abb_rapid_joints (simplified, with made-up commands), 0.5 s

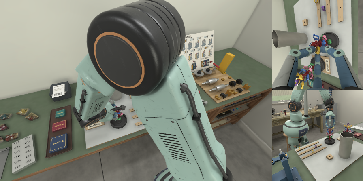R joints -24 20 126 -71 42 -38, 429 38 159, 37 -48 -79, -42 68 -61, 14, tips 0 -16 146, 13 8 146, -12 7 147. Torso joints 285. Base. Camera 37 164 736, 56 -40 -73, -58 -82 0
MoveAbsJ [-24.2,19.9,126.5,-71.1,42.0,-37.8], v10, fine, tool0;
g_MoveTo 14.0;
Set_thumb [0.0,-15.6,146.5];
Set_index [13.1,7.7,146.5];
Set_middle [-12.3,7.1,146.5];
Set_torso [284.6];
Set_base [0.0,0.0,0.0];

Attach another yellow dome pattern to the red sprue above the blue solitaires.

MoveAbsJ [-24.8,19.3,126.6,-70.3,42.4,-38.3], v10, fine, tool0;
g_MoveTo 20.3;
Set_thumb [0.0,-18.3,146.9];
Set_index [15.6,9.0,146.7];
Set_middle [-15.7,9.3,146.6];
